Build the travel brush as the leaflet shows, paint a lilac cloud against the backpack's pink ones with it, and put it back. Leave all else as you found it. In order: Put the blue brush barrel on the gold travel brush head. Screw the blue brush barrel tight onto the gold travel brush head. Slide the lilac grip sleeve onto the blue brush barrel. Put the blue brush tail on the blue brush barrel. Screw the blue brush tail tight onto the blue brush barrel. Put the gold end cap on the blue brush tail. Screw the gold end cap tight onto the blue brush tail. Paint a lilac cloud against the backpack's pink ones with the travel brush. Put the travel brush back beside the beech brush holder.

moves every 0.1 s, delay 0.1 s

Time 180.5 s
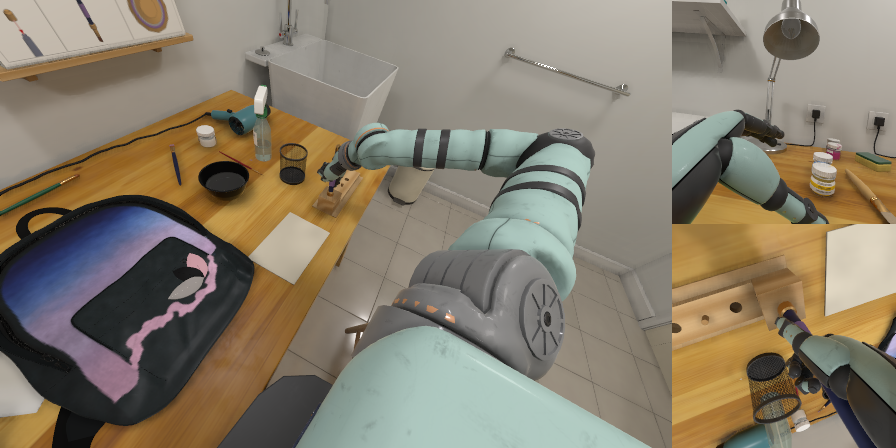C550 R513600386475533591452578459000t557578568i519550575m504542562e593540325 L388602168470543585591541511081t513510603i518411604m503411605e479568098 E445543

Ri500497496
Ri500497495m500500496
Ri500497495
Ri500498496m500500496
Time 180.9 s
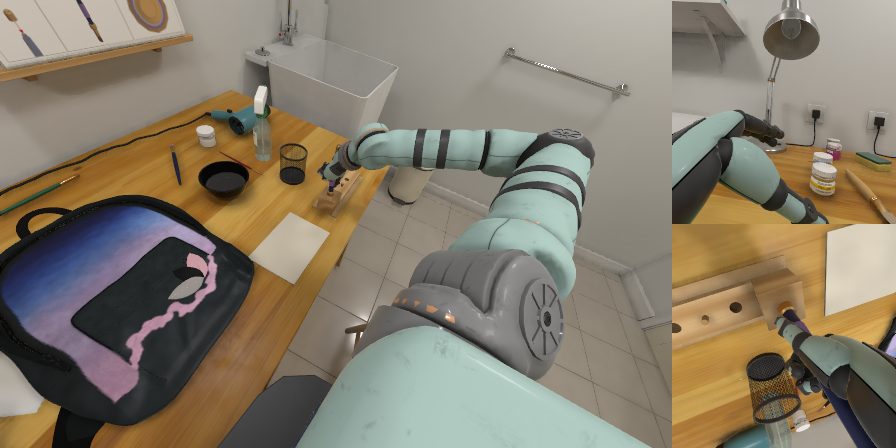C550 R513600386475533591452578459000t558578568i519547570m504542560e593540325 L388602168470543585591541511081t513510603i518411604m503411605e479568098 E445543

Ri500498496m500500496
Ri500498496m500500496
Ri500499496m500501496
Ri500499496m500501496
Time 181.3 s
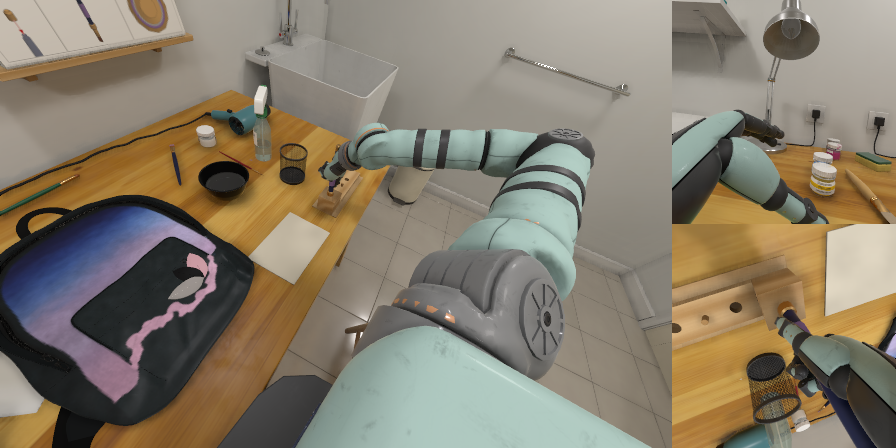C550 R513600386475533591452578459000t558578568i519544564m504542555e593540325 L388602168470543585591541511081t513510603i518411604m503411605e479568098 E445543

Ri500499496
Ri500499496m500501496
Ri500499496m500501496
Ri500500496
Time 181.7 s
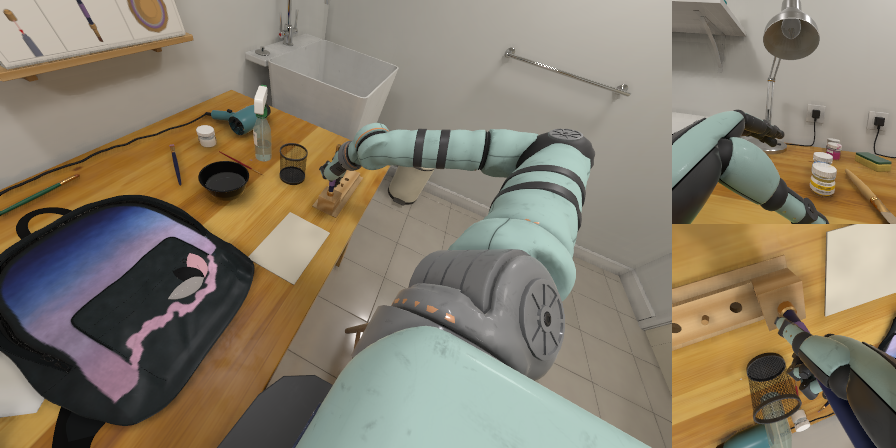C550 R513600386475532591452578459000t558578568i519544560m504542553e593540325 L388602168470543585591541511081t513510603i518411604m503411605e479568098 E445543

Ri500500496m500501496
Rm500501496
Ri500500497
Ri500500497m500501496
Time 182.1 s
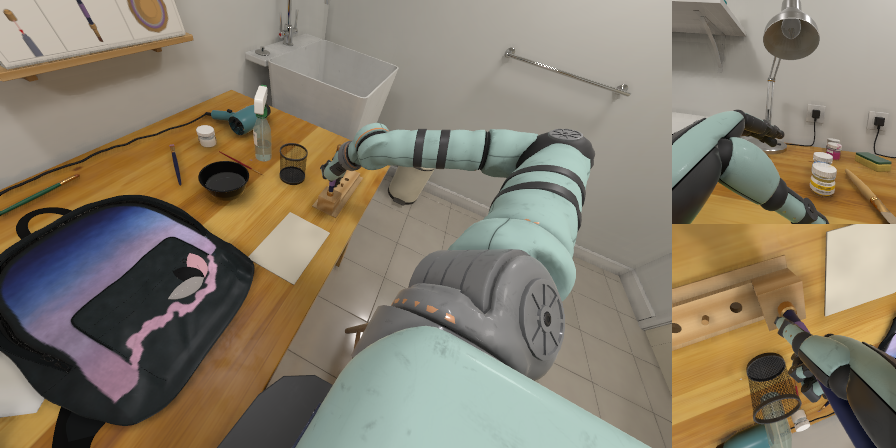C550 R513600386475532591452578459000t558578568i519544556m504540549e593541325 L388602168470543585591541511081t513510603i518411604m503411605e479568098 E445543

Ri500500497
Ri500500497m500502496
Ri500500497m500502496
hold
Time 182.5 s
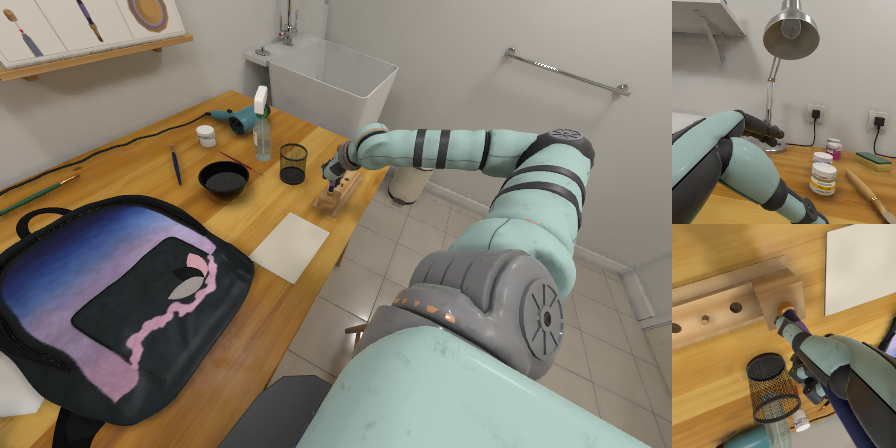C550 R513600386476532591452578459000t558577568i519543555m504539547e593541325 L388602168470543585591541511081t513510603i518411604m503411605e479568098 E445543

Ri500500497
hold
hold
R501492499i500500497
R501486499
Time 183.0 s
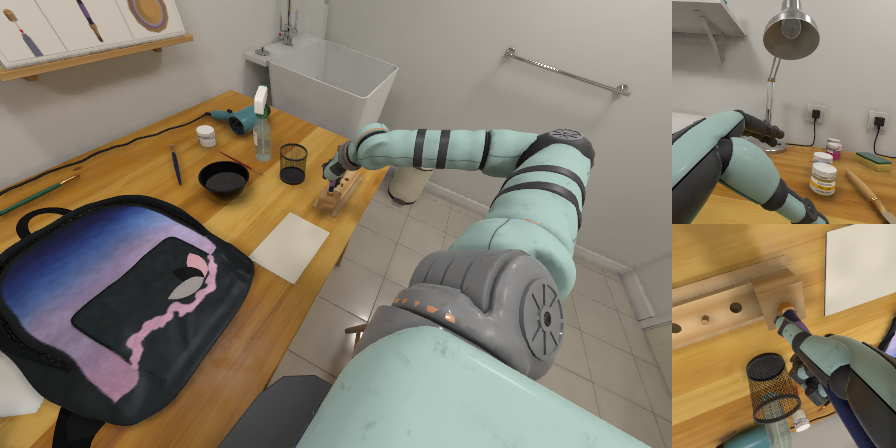C550 R513600386476533591452578459000t559577568i519543554m504538545e593541325 L388602168470543585591541511081t513510603i518411604m503411605e479568098 E445543

R501484499
R500483499i500501497e504504497
R500478499e505505496
R501474500
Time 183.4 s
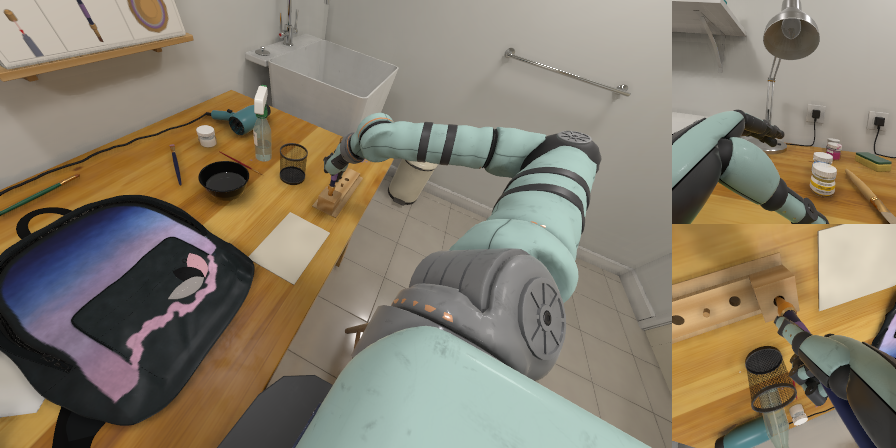C550 R513594386476533591452578459000t558577568i519542554m504538545e595541324 L388602168470543585591541511081t513510603i518411604m503411605e479568098 E445543

R501476500i500500497m500502499
R500479499i500500499m500501499
R500487499i500500498
hold
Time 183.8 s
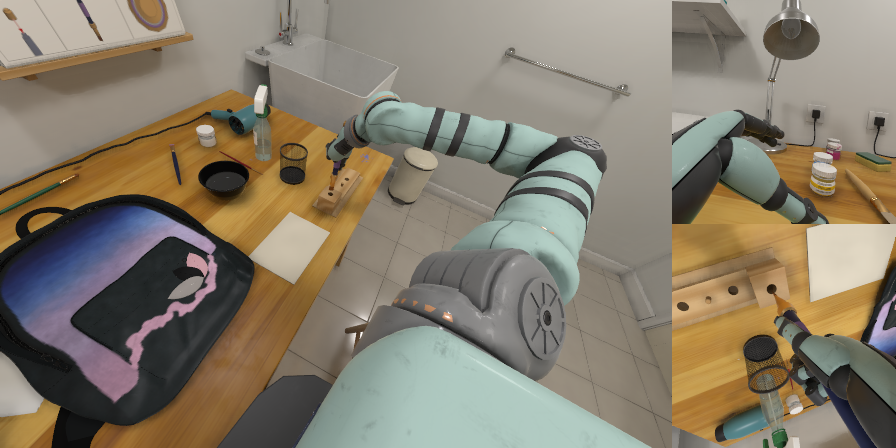C550 R514584386475533591452578459000t559577568i519542554m504538545e596541322 L388602168470543585591541511081t513510603i518411604m503411605e480568098 E445543

Ri500500499m500501500
hold
hold
hold
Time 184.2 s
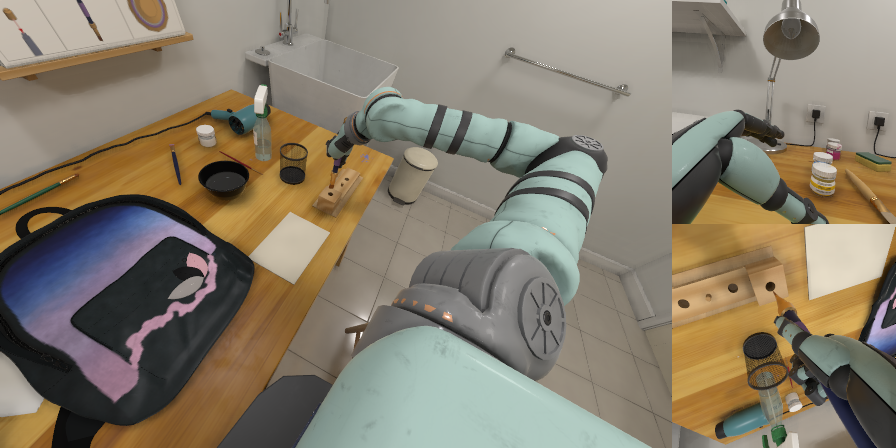C550 R514584386476533591452578459000t559577568i519542554m504538545e596541322 L388602168470543585591541511081t513510603i518411604m503411605e480568098 E445543

R493488497500498500500i500500498m500502498
R485477495500497501500
R477468493500496501500
R472461491500494501500i500500499m500501500
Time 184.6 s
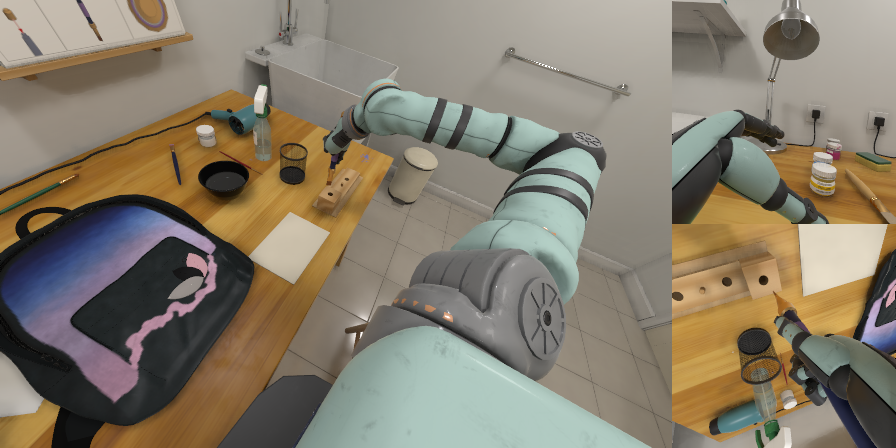C550 R510579385473532591452577458000t559577568i519542554m504538545e595539323 L388602168470543585591541511081t513510603i518411604m503411605e479568098 E445543

R471458491500493501500
R471457491500494501500
R470457491501494501500
R470458491501494502500i500501497m500502498
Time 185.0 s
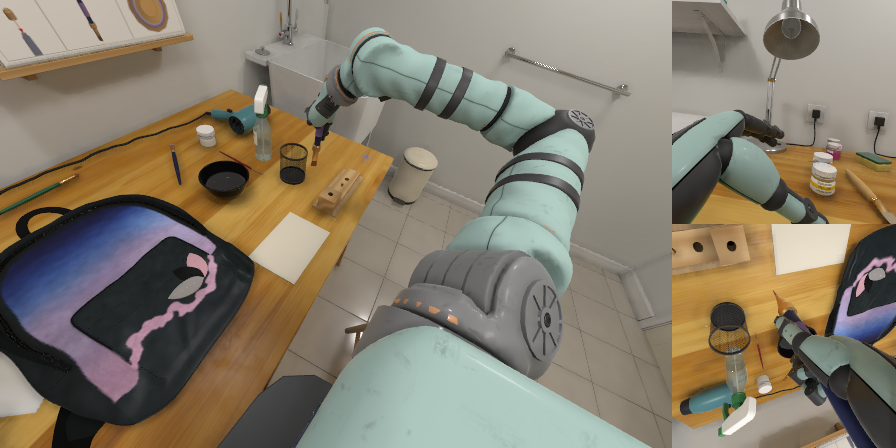C550 R497562381465532588456577454000t559577568i519542554m504538545e588534328 L388602168470543585591541511081t513510603i518411604m503411605e480568098 E445543

R471458491500494502500
R473460491500494501500
R479469492500495501500i500500498
R485477494500497501500i500500499m500501500
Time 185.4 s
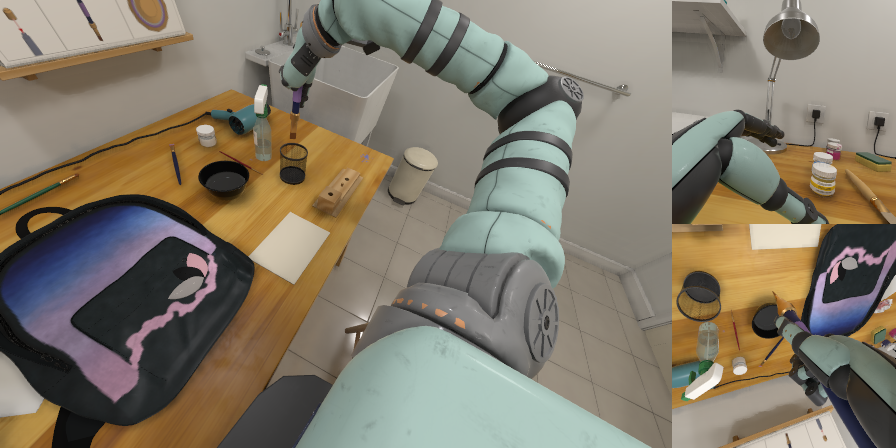C550 R485546378457532585458576450000t559577568i519542554m504538545e578526332 L388602168470543585591541511081t513510603i518411604m503411605e480568098 E445543

R493487497
R499495499501499501500
Ri500501497m500501499
Ri500501498m500502499
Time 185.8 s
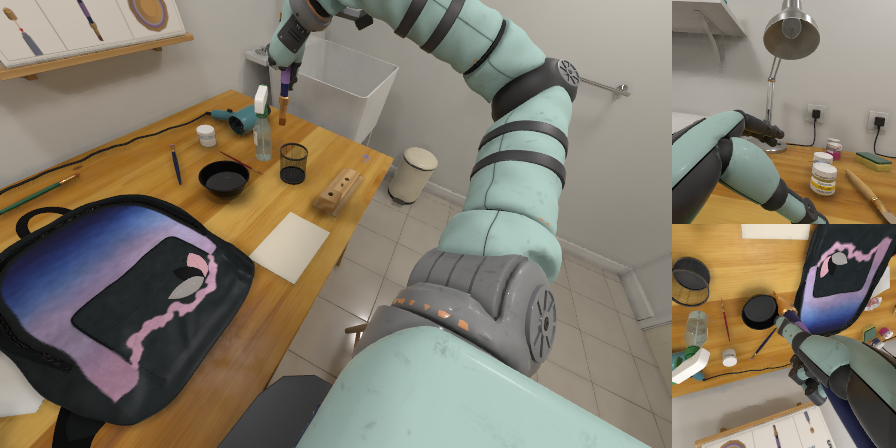C550 R479538376453531583460576449000t559577567i519542554m504538545e574523333 L388602168470543585591541511081t513510603i518411604m503411605e480568098 E445543

hold
hold
B499503501
B497510503
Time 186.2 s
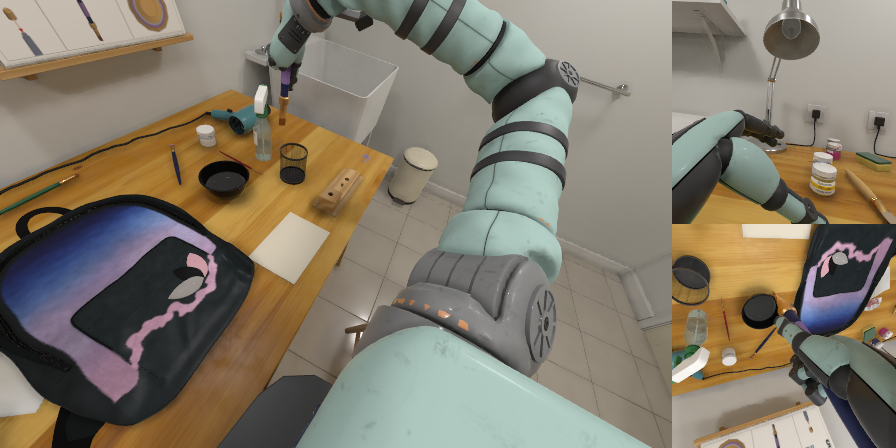C550 R479538376453531583460576449000t559577567i519542554m504538545e574524333 L388602168470543585591541511081t513510603i518411604m503411605e480568098 E445543

B493520507
B489531511
B485541514
B482548516
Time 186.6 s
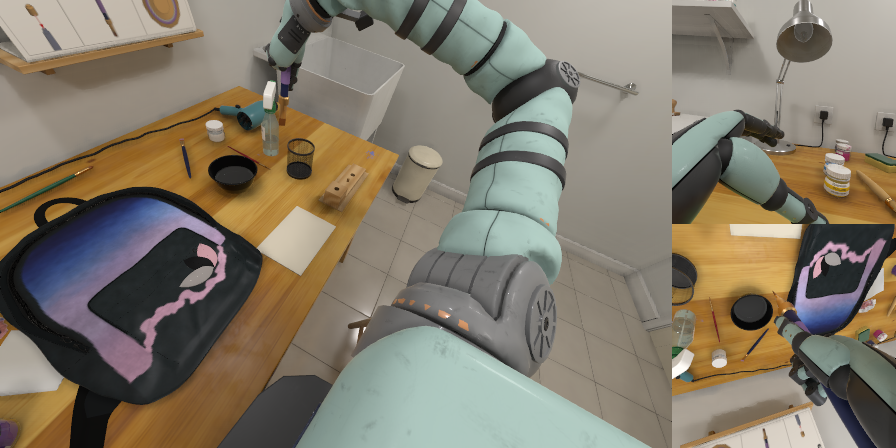C550 R479539375453531583460576449000t559577567i519542554m504538545e574523331 L388601167470543585591541511081t513510603i518411604m503411605e479568096 E445543

B480553518
B479558520
B478560521
B478560521
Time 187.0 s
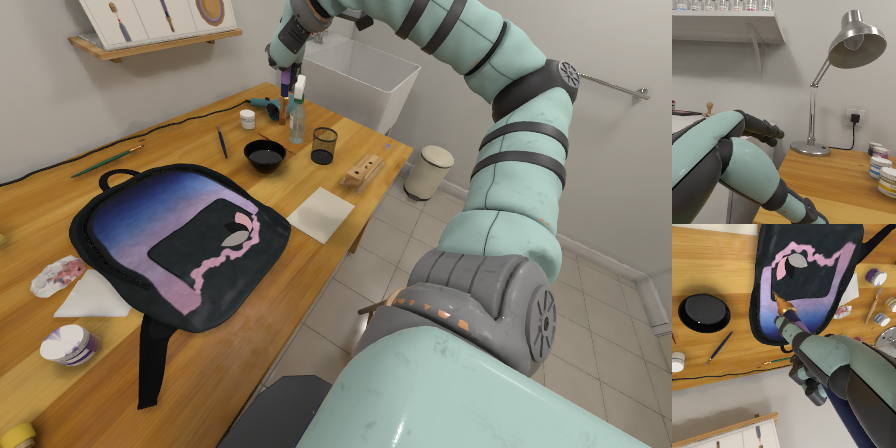C550 R479538376453531583460576449000t559577567i519542554m504538545e572524330 L388602168470543585591541511081t513510603i518411604m503411605e480568094 E445543

B478558520
B480554518
B482548516
B485540514
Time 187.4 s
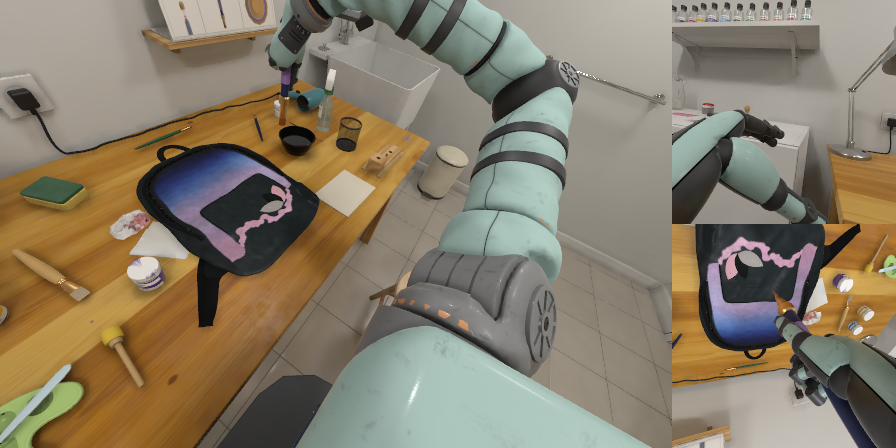C550 R479538376453530583460576449000t559577567i519542554m504538545e573524331 L388602168470543585591541512081t513510603i518411604m503411605e480568095 E445543

B489531511
B493521507
B496510504
hold
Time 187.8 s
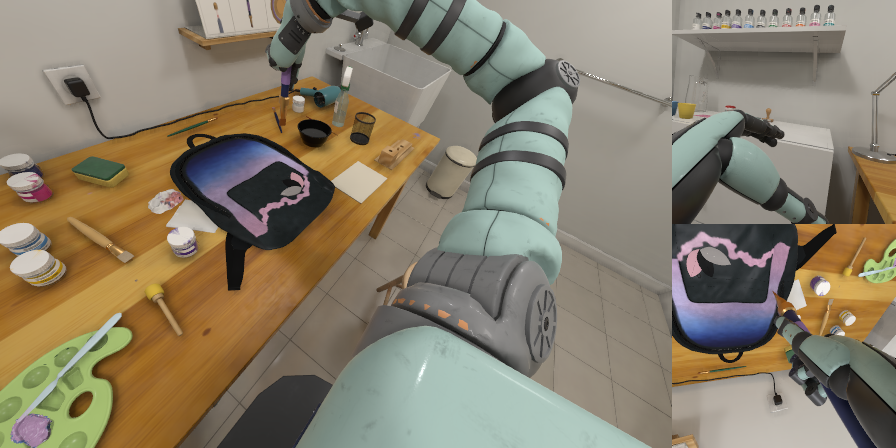C550 R479538377453530583460576449000t559577567i519542554m504538545e574524334 L388603169470543585591541512081t513510603i518411604m503411605e480569098 E445543

hold
hold
hold
R500497497
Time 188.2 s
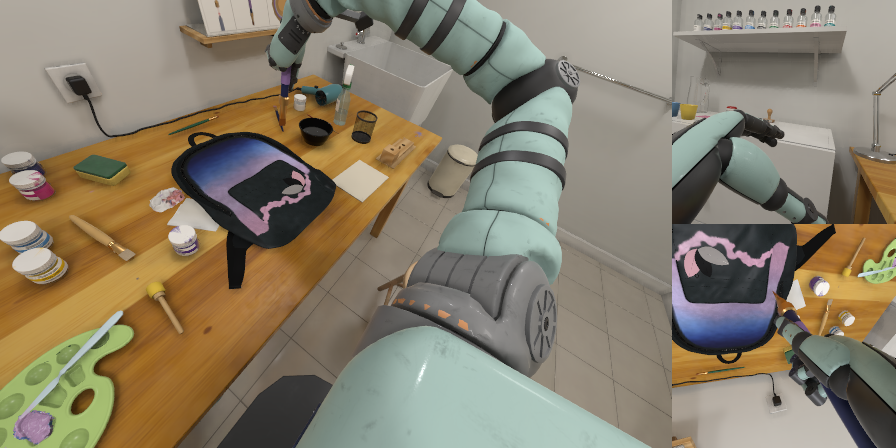C550 R479538376453531583460576449000t559577567i519542554m504538545e574524332 L388602168470543585591541511081t513510603i518411604m503411605e479568097 E445543

hold
hold
hold
hold
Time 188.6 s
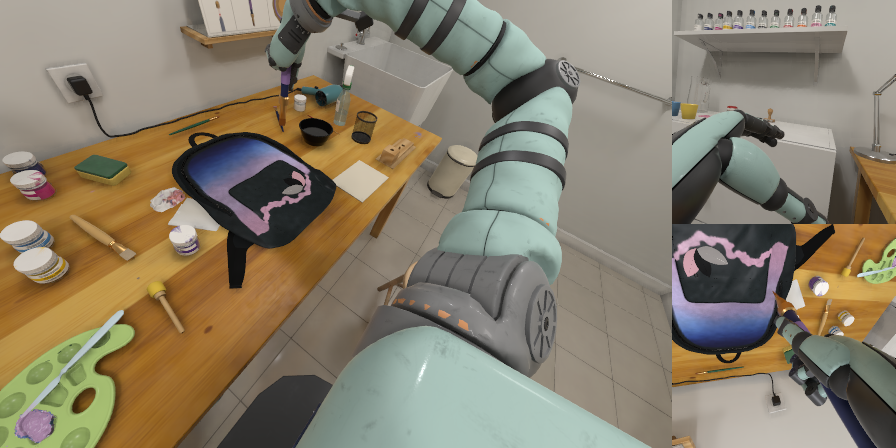C550 R479538376453531583460576449000t559577567i519542554m504538545e574524333 L388602168470543585591541511081t513510603i518411604m503411605e480568098 E445543

hold
hold
E512501
E539502
E572502
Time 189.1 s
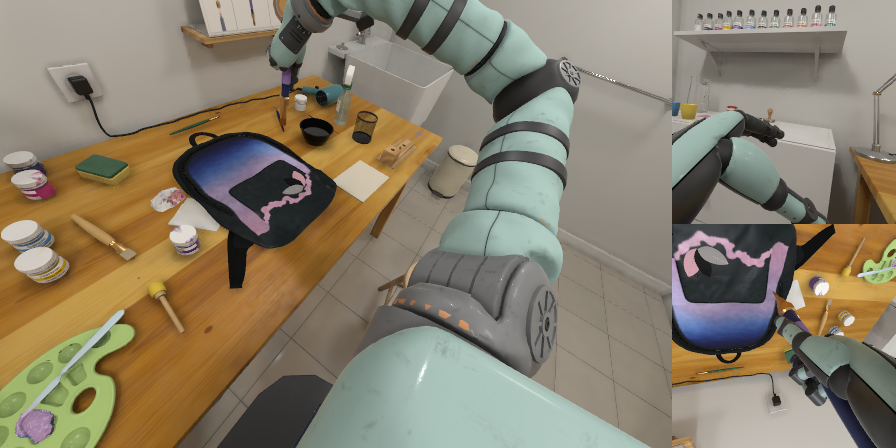C550 R480538376453531583460576449000t559577567i519542554m504538545e574524333 L388602168470543585591541511081t513510603i518411604m503411605e480568098 E445543

E600503
E612503
E605503
E580502
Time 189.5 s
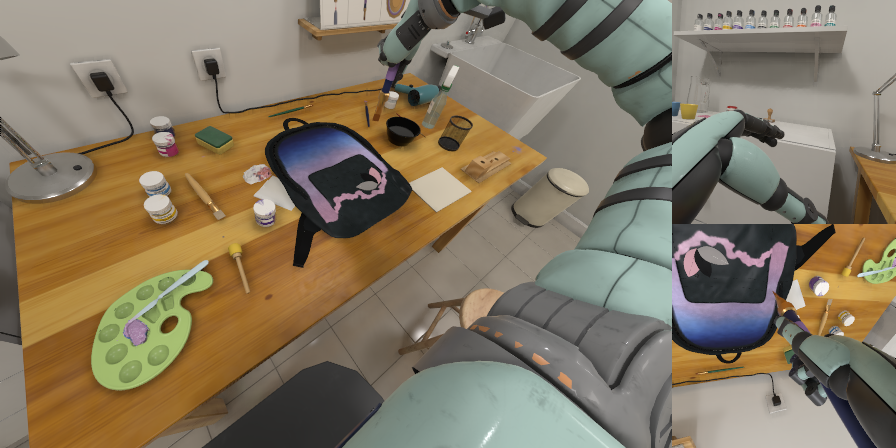C555 R537537374487531594443576468000t559577567i519542554m504538545e609522298 L375601215504543590588541477081t513510603i518411604m503411605e433567115 E467544

hold
hold
hold
hold
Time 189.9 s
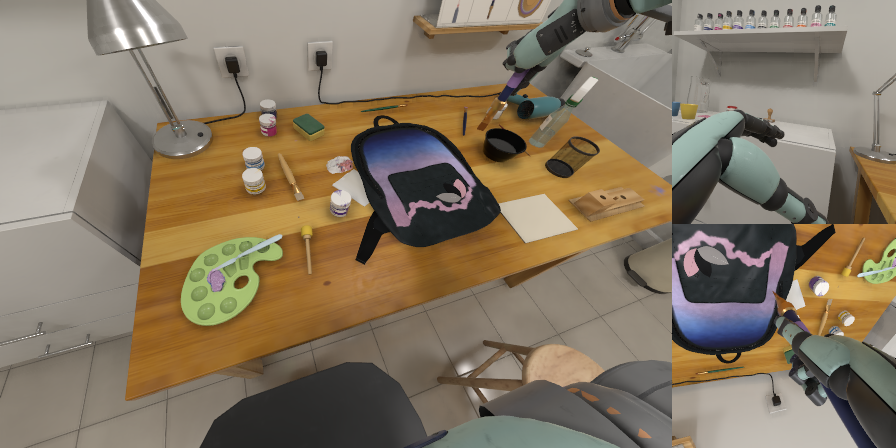C557 R576536359513531594437576484000t559577567i519542554m504538545e625521267 L377600249528543586579541454081t513510603i518411604m503411605e407566138 E483544

hold
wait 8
R502498498
R506497498
R510497497
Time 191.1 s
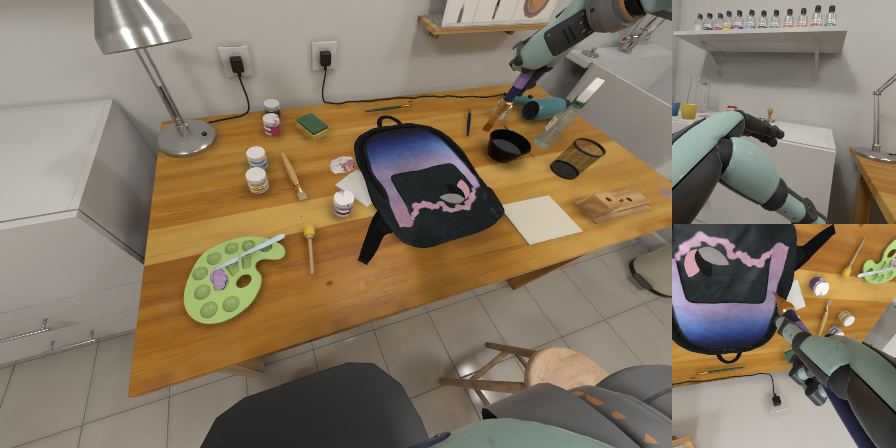C557 R577536358514531594437576484000t559577567i519542554m504538545e625521266 L377600250528543586579541454081t513510603i518411604m503411605e406566138 E483544

R513497497500501500500
R516497496e505509496
R518499496e507514496
R518502496e507517497
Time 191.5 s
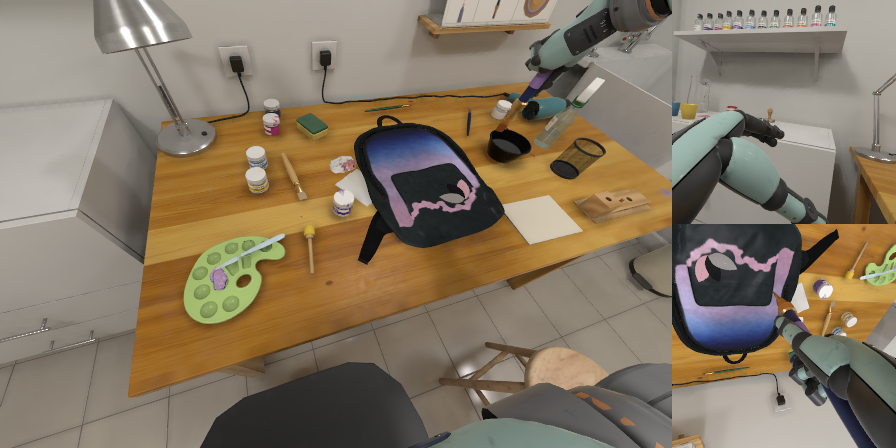C557 R583535357514531594437576485000t559577567i519542554m504538545e627524264 L377600250528543586579541453081t513510603i518411604m503411605e406566138 E483544

R516506497499498499500e506517498
R511510498499496499500e505521501
R504512500500495500500e504523503
R494514502500493500500e501522508
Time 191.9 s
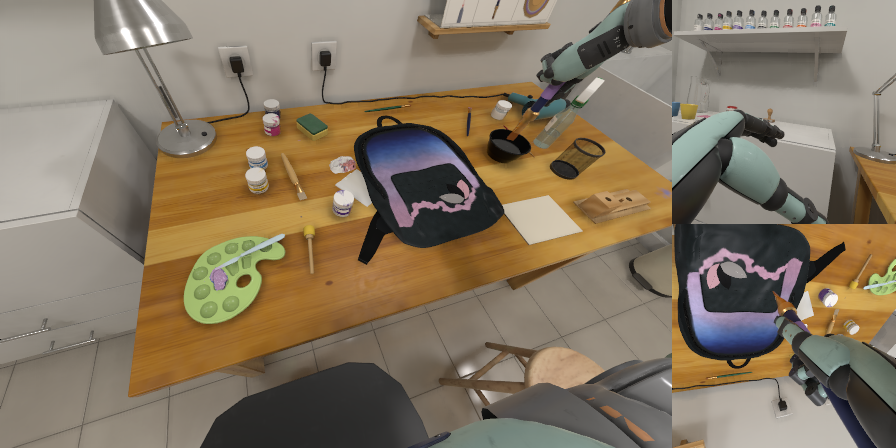C557 R589539357510531594438576482000t559577567i519542554m504538545e630533264 L377600250528543586579541453081t513510603i518411604m503411605e406566138 E483544

R484515504500491499500e498523514
R476514505500489499500e495522519
R468511506500487500500i500500499m500501500
R462507505500486500500e487519527 Le500501500
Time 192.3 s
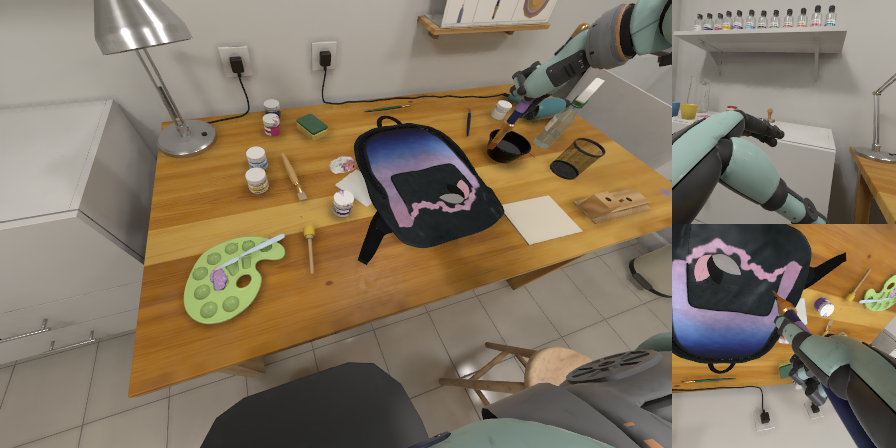C557 R580546359496531595442577473000t559577567i519542554m504538545e629543269 L377600250528543586579541453081t513510603i518411604m503411605e406566138 E483544

R455504503500484500500e482529535
R446501504500482500500i500500498e476522539
R438496501500480500500m500501499e470515541
R429491495500477500500e464511543
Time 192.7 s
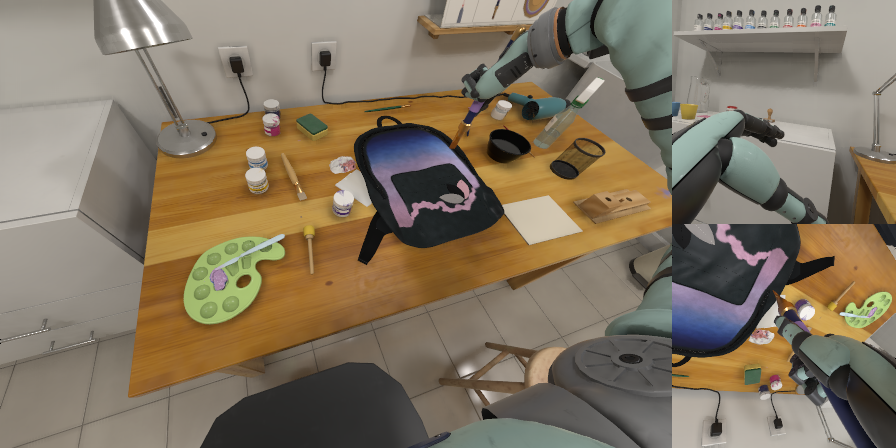C557 R558549361473532591452577459000t559577567i519542554m504538545e621550283 L377600250528543586579541454081t513510603i518411604m503411605e406566138 E483544

R421485490501475500500e456505544
R408486484501473500500i500501496m500503498e445502546
R394491476500471500500
R389500468500471501500
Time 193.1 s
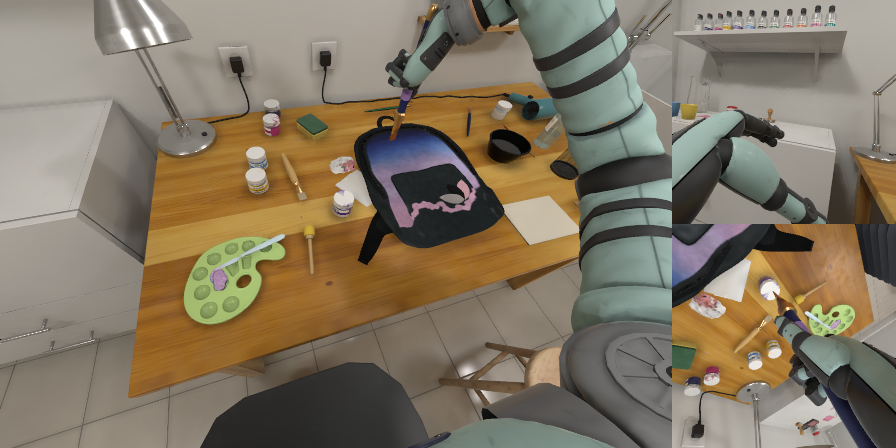C557 R524545357445532577469578445000t559577567i519542554m504538545e601553303 L377600250528543586579541454081t513510603i518411604m503411605e406566138 E483544

R392504459500472501500
R399506450500474501500e427499518
R410506442501476501500e433497509
R422506438500478501500e439498503
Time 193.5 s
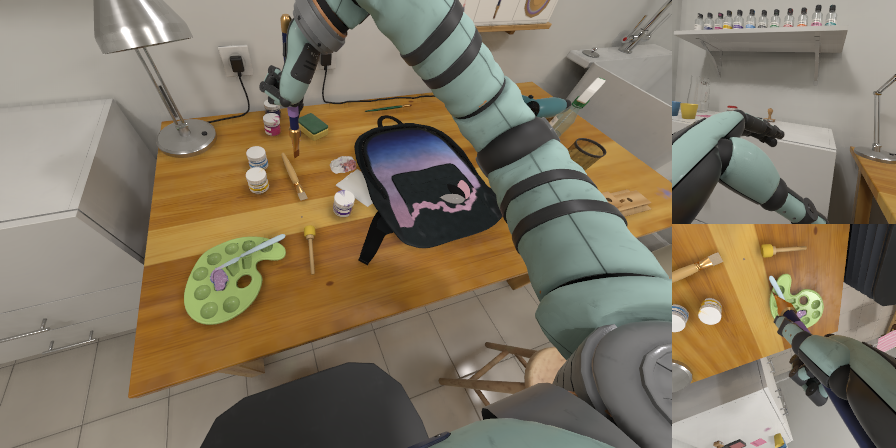C557 R476547339419533548495578437000t559577567i519542553m504538544e569552316 L377600250528543586579541454081t513510603i518411604m503411605e407566138 E483544

R435507438500480501500e446498498
R447509442500482501500e454500494
R459510448499485502500e462501492
R469510456499488502500e470503493
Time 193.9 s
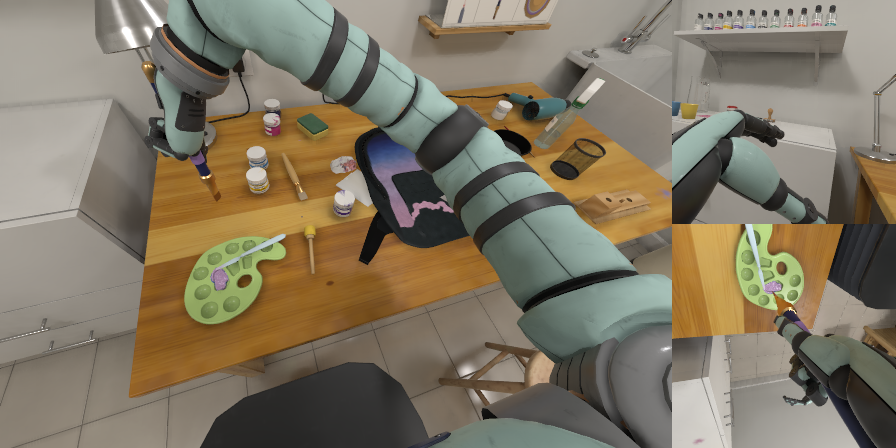C557 R445551311408533521515579440000t559577567i519542553m504538544e544550315 L377600250528543586579541454081t513510603i518411604m503411605e407566138 E483544

R479508466499491501500e478503494
R487505477499494501500e485503495
R495501489499497501500
R500500496i500501497
